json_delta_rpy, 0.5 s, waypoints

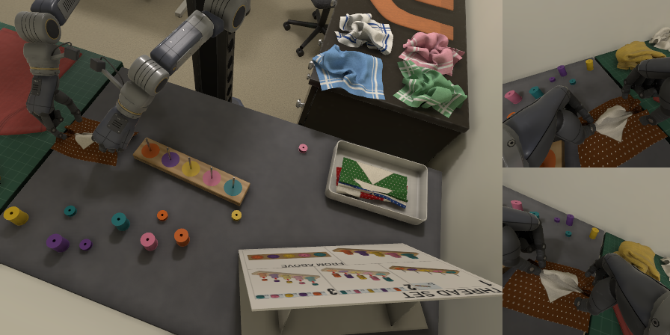R 567 -115 51, 1 29 -96, 100 -4 0, 30, tips 15 16 125, 15 78 126, 6 44 74, -10 40 66, -21 39 60. L 579 -9 51, 0 -45 -89, -100 1 0, 1, tips 15 -28 124, 18 -42 122, 6 -45 63, -10 -43 56, -22 -42 51. Base. Camera 890 443 740, -49 -9 -87, -33 94 9

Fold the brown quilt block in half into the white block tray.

{"right": {"position": {"x": -0.2, "y": -0.2, "z": 0.0}, "rotation": {"roll": -0.7, "pitch": 0.1, "yaw": 0.0}, "thumb": {"thumb_x": -0.1, "thumb_y": 0.0, "thumb_z": 0.0}, "index": {"index_x": -0.1, "index_y": -0.1, "index_z": 0.0}, "middle": {"middle_x": 0.0, "middle_y": 0.0, "middle_z": 0.1}, "ring": {"ring_x": 0.0, "ring_y": 0.0, "ring_z": 0.1}, "little": {"little_x": 0.3, "little_y": 0.0, "little_z": 0.1}}, "left": {"position": {"x": 0.9, "y": 0.1, "z": 0.4}, "rotation": {"roll": -0.7, "pitch": 0.1, "yaw": 0.3}, "grip": 0.00, "thumb": {"thumb_x": 1.3, "thumb_y": -13.6, "thumb_z": -3.5}, "index": {"index_x": 2.3, "index_y": 8.9, "index_z": -4.4}, "middle": {"middle_x": 0.0, "middle_y": 0.0, "middle_z": 0.1}, "ring": {"ring_x": -0.1, "ring_y": -0.1, "ring_z": -0.2}, "little": {"little_x": 0.3, "little_y": 0.0, "little_z": 0.2}}}
